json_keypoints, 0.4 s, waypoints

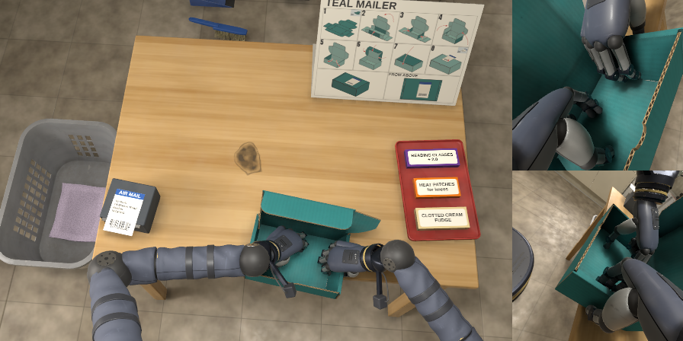R 404 -169 766, 0 0 -100, 18 98 0, 22, tips 15 30 123, 20 67 125, 4 68 125, -12 67 121, -28 64 109. L 443 -46 757, 0 -1 -100, -70 71 -1, 55, tips 16 -13 124, 24 -82 125, 7 -83 125, -10 -40 66, -22 -39 60. Base. Camera 95 11 2124, 39 3 -92, 5 -100 -1
{"right": {"points": [404.7, -169.1, 885.5, 400.6, -189.5, 765.5, 408.1, -147.9, 765.6], "thumb": [15.1, 30.2, 123.3], "index": [20.5, 67.0, 125.4], "middle": [3.6, 67.9, 125.2], "ring": [-12.3, 67.1, 121.4], "little": [-27.8, 64.2, 109.3]}, "left": {"points": [442.7, -45.0, 877.1, 416.9, -19.1, 756.8, 469.4, -72.4, 757.4], "thumb": [15.6, -12.7, 124.1], "index": [23.8, -82.1, 125.3], "middle": [6.5, -82.9, 125.0], "ring": [-10.3, -39.8, 65.8], "little": [-21.6, -38.9, 59.7]}, "base": [0.0, 0.0, 0.000]}

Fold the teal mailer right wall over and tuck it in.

{"right": {"points": [405.8, -170.9, 886.4, 403.6, -181.7, 766.4, 407.6, -159.6, 766.5], "thumb": [17.2, 50.9, 116.5], "index": [20.0, 49.8, 120.5], "middle": [4.2, 58.6, 122.4], "ring": [-12.1, 64.0, 120.3], "little": [-27.8, 62.2, 109.3]}, "left": {"points": [441.7, -43.6, 864.5, 421.6, -24.0, 744.1, 464.0, -66.3, 745.0], "thumb": [18.6, -17.7, 125.1], "index": [23.7, -82.4, 125.3], "middle": [6.0, -84.4, 125.4], "ring": [-10.4, -39.8, 65.8], "little": [-21.3, -38.9, 59.8]}}
